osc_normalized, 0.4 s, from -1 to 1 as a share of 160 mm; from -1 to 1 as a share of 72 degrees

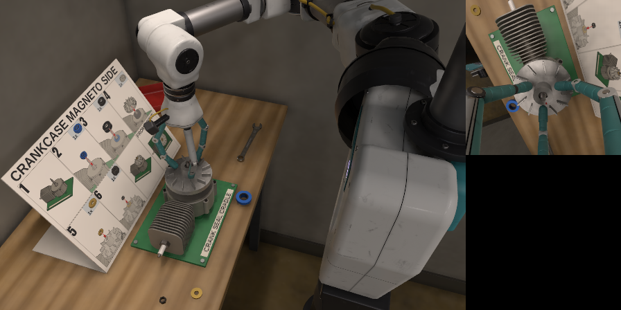R 383 -213 146, 1 0 -100, 65 -76 0, 41, tips 0 -27 200, 24 13 199, -24 13 200. Base. Camera 81 346 815, 23 -67 -71, -94 -33 0

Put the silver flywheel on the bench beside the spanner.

[0.000, -0.001, -0.003, 0.000, 0.000, 0.000, 0.62, 0.000, 0.031, 0.000, -0.025, -0.013, 0.000, 0.029, -0.013, 0.000, 0.000, 0.000, 0.000]
